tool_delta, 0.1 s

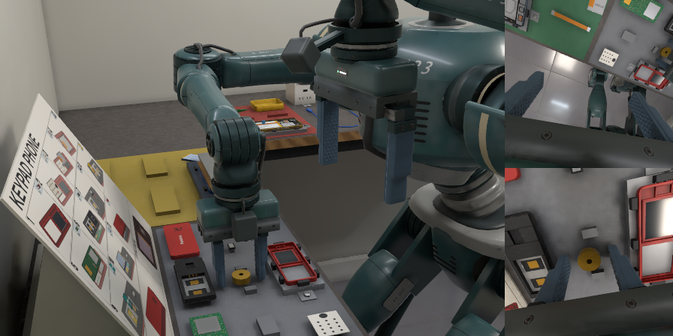R -31 458 740, 1 100 0, 96 -1 29, 50. L 105 227 563, 0 100 0, -42 0 91, 110. Base. Camera 475, -1 37 93, 100 3 0

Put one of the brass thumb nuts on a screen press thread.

R500500500500500500467 L500500500 B500500500
